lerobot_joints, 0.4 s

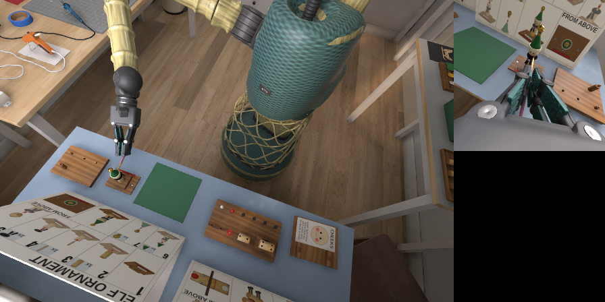R joints 125 59 49 122 56 23 52, 773 -176 68, 68 51 -53, 60 -80 0, 5. Torso joints 408. Base. Camera 825 258 734, -39 -24 -89, -66 75 8
{"j1.pos": 125.3, "j2.pos": 58.5, "j3.pos": 49.3, "j4.pos": 121.8, "j5.pos": 55.9, "j6.pos": 22.5, "j7.pos": 52.0, "grip.pos": 4, "t1.pos": 408.0, "forward.pos": 0.0, "left.pos": 0.0, "turn_left.pos": 0.0}

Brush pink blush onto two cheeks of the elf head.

{"j1.pos": 125.7, "j2.pos": 58.6, "j3.pos": 49.1, "j4.pos": 121.9, "j5.pos": 56.4, "j6.pos": 22.5, "j7.pos": 51.7, "grip.pos": 0, "t1.pos": 408.0, "forward.pos": 0.0, "left.pos": 0.0, "turn_left.pos": 0.0}
